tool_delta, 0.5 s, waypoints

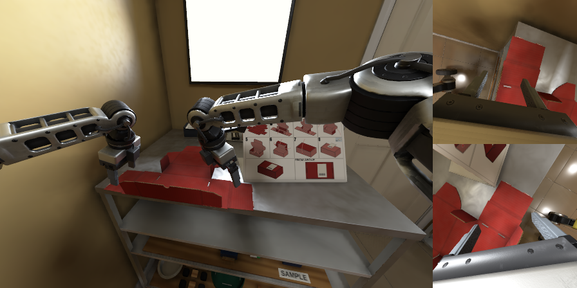R 26 276 377, 26 94 24, 54 6 -84, 110. L -304 288 388, -29 95 14, 14 -11 98, 72. Base. Camera 1255, 0 43 90, 100 0 0

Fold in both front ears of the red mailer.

R450514514483505560500 L492494547500502500500 B500500500
